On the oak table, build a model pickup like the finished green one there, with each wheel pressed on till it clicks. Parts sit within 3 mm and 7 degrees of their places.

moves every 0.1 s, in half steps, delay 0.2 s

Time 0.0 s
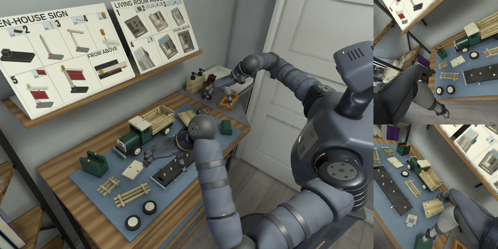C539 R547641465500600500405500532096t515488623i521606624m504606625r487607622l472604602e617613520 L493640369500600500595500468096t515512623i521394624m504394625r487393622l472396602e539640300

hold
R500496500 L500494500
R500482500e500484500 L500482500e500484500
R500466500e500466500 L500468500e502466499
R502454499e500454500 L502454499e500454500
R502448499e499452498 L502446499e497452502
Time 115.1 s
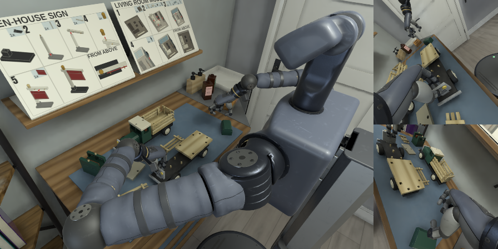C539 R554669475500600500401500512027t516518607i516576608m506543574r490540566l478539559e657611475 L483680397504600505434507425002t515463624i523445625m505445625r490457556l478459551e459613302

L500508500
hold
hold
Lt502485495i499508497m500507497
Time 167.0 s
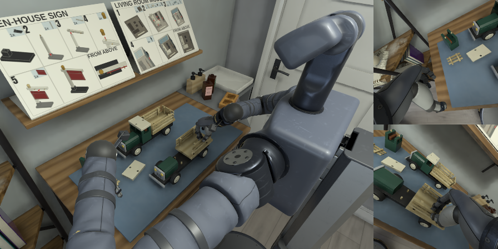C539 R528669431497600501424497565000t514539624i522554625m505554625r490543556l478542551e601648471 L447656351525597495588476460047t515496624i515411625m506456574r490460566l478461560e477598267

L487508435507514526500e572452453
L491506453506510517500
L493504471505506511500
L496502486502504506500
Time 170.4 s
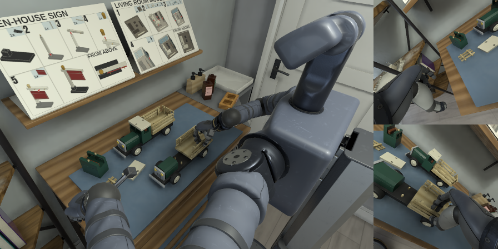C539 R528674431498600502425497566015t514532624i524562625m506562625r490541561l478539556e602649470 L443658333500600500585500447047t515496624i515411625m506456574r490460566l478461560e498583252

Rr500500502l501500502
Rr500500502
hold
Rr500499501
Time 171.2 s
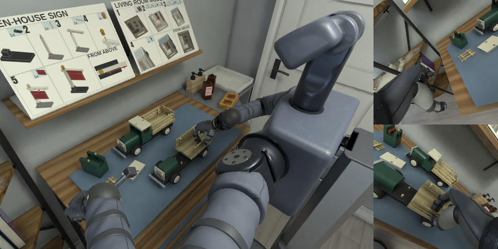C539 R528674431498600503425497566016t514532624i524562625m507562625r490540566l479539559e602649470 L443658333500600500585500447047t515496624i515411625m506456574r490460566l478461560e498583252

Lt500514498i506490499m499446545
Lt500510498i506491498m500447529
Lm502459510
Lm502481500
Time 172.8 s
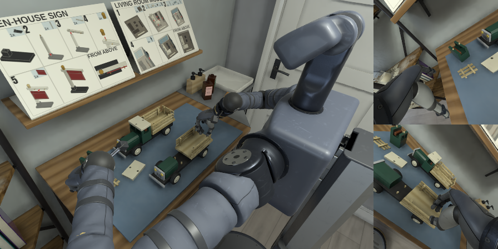C539 R532664438507600501417506555016t514532624i524562626m507562625r490540566l479539559e603642475 L432659359500600500587500451096t515512623i524394624m506394625r490460566l478461560e477599267

R539498572490468492500 L465518587501494502500e456534586
R544502576491470497500 L467520586e464538585
R549510580492472505500 L467522586501496502500e470534586
R550516582496474512500 L466524584501494502500e475532590
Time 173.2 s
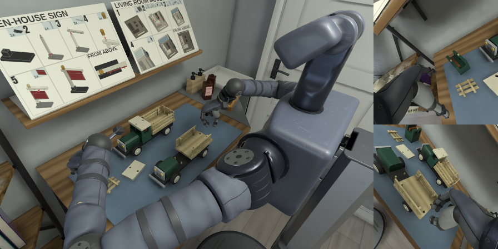C539 R540663452516599497407516534016t514532624i524562626m507562625r490540566l479539559e622632481 L424663378500600500589500455096t515512623i524394624m506394625r490460566l478461560e465609286

R548520578501478516500 L468524583
R543522567503484519500 L469530582500496500500
R531518549504490517500 L469530577500496500500
R520514530505494511500 L471528569501496502500
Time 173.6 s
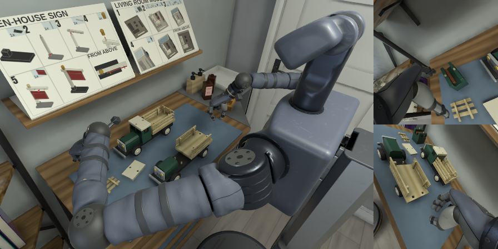C539 R550666469507600497402508516016t514532624i524562626m507562625r490540566l479539559e648618479 L417668397500600500590500457096t515512623i524394624m506394625r490460566l478461560e460617305

R507508515 L477522548501496502500
R502502503501498502500 L486516530
L494506513
hold
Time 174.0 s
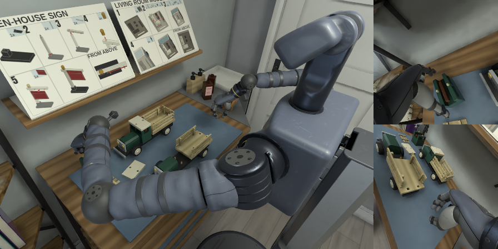C539 R554669476500600500401500512016t514532624i524562626m507562625r490540566l479539559e657611476 L411674410501600500592500460096t515512623i524394624m506394625r490460566l478461560e459621322

hold
L499500498
L499502498
L499506498
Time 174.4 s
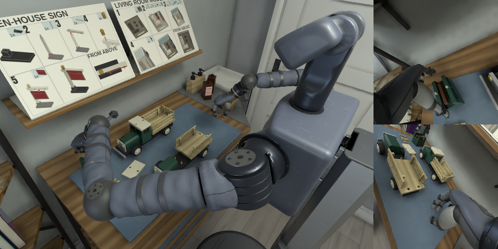C539 R554669475500600500401500512016t514532624i524562626m507562625r490540566l479539559e657610476 L411674411500600500592500460096t515512623i524394624m506394625r490460566l478461560e459622324

L499512498
L500524500
L502536499
L500544500498500501500e504510507
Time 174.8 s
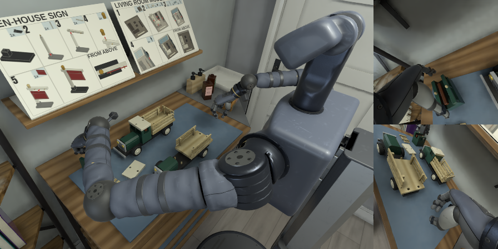C539 R554669475500600500401500512016t514532624i524562626m507562625r490540566l479539559e657610476 L411676411500600500592500460096t515512623i524394624m506394625r490460566l478461560e459622324

L500546500
L500540500
L502534499t500497501i500503501m500503500
L499520498t500492503i500504502m500505501r500500499l500500499
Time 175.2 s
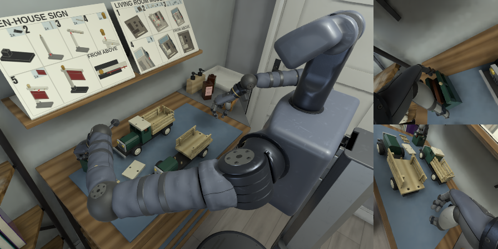C539 R554669475500600500401500512016t514532624i524562626m507562625r490540566l479539559e657610476 L411686411500600499592500460096t515512623i524394624m506394625r490460566l478461560e460625325

L502514499t500479504i500510503m500511501r500499498l501500498
L501512502t501464503i499518503m500519500r500500497l501500497
Lt500504499i500499499m500498499r500500502l500500501
Li500498499
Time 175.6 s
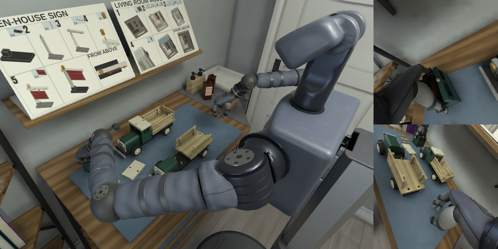C539 R554669475500600500401500512016t514532624i524562626m507562625r490540566l479539559e657610476 L411689411500600500592500460088t515504625i524399626m507401626r490459564l479461558e461627326

Lt500499500i500501500m500502500l500500502
Lt501481503i500509503m500511501r500500499l501499499
Lt501465502i499517503m500519500r500500497l501500497
Lt501462500i499519503m499520499
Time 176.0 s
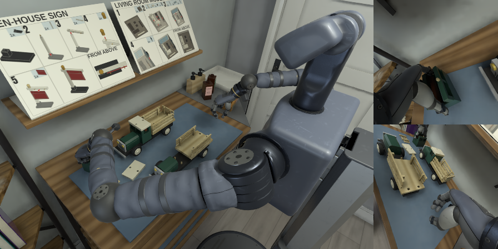C539 R554669475500600500401500512016t514532624i524562626m507562625r490540566l479539559e657610476 L410689411500600500592500460092t515506625i524399625m507399625r490460566l478461560e461627326

Lr500500497l501500497
Lr500500497
Ll501499498
Lr500500497l500500498
hold
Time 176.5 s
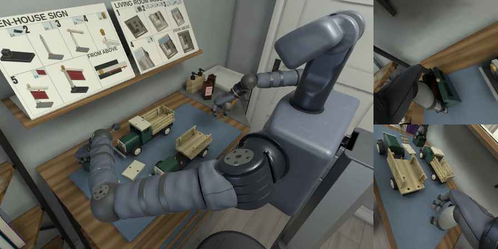C539 R554669475500600500401500512016t514532624i524562626m507562625r490540566l479539559e657610476 L410689411499600500592501460088t514504625i523400626m506402626r490460562l479461556e461627326

Lr500499497l500500498
hold
L502500499
L502494499r499499498l500499499
L502480499
L503466501
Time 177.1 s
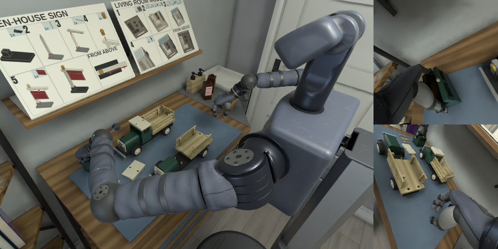C539 R554669475500600500401500512016t514532624i524562626m507562625r490540566l479539559e657610476 L410689411499600500592501460087t515504625i523400626m506402626r490459558l479460553e461627326

L507458500500508500500i499516502m500517499r500498499l500499499
L514460500500516500500
L520466501500524500500
L528476503500530500500
